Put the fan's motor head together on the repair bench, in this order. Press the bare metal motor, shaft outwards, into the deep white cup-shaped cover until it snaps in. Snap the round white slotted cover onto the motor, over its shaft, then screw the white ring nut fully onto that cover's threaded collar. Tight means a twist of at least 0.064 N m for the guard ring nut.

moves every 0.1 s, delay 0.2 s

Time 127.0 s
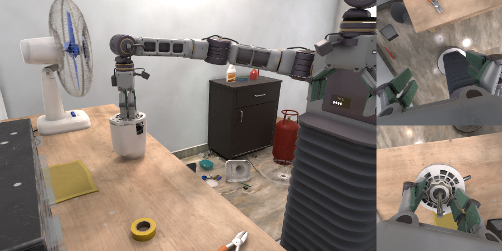C520 R442574485500600500515500401068e530524537 L580540388500600500449500586112e662505333

hold
hold
hold
hold
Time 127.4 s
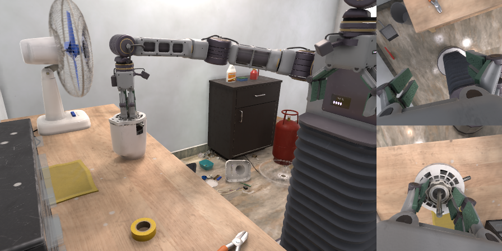C520 R442574485500600500516500401056e530524537 L580540388500600500449500586112e662505333

R502500500500505500492
R502501500500513500500
R502502500500524500500
R502502500500534500500
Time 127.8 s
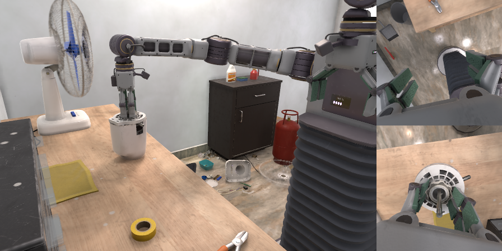C520 R442574485500600500510500401055e530524537 L580540388500600500449500586112e662505333

R502502500500540500500e500497495
R502502500500543500500
R502502500500543500500
R502502500500543500500
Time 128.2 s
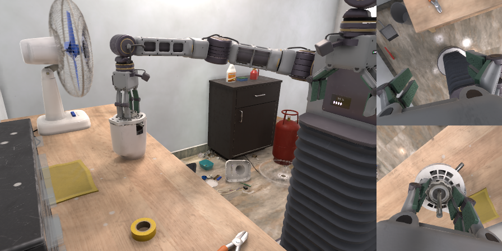C520 R442574485500600500461500408055e530524537 L580540388500600500449500586112e662505333

R502502500500542500500
R502502500500542499500
R502502500500542499500
R502502500500543500500
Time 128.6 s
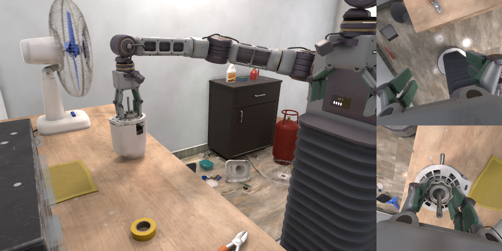C520 R442574485499600500415499447055e530523537 L580540388500600500449500586112e662505334

R502502500500543500500
R502502500500543499500
R502502500500543499500
R502502500500543500500
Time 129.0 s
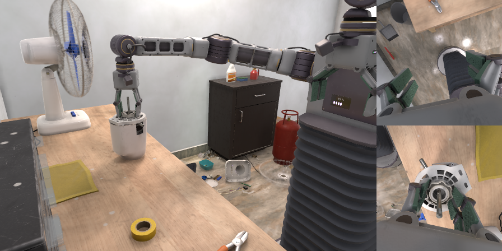C520 R443574485500600499400500506055e530523537 L580540388500600500449500586112e662505334

R502502500500542500500
R501502500500542499500
R501502500500543499500e499497491
R502502500500543499500
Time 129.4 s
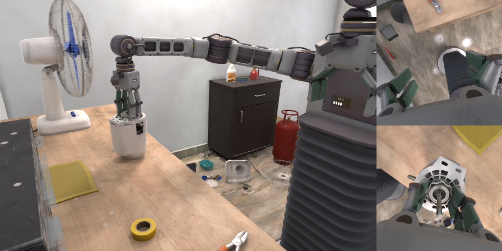C520 R443574485499600500422500563055e530523538 L580540388500600500449500586112e662505334

R502502500500543500500
R501502500500543500500
R501502500500543499500
R502502500500542499500
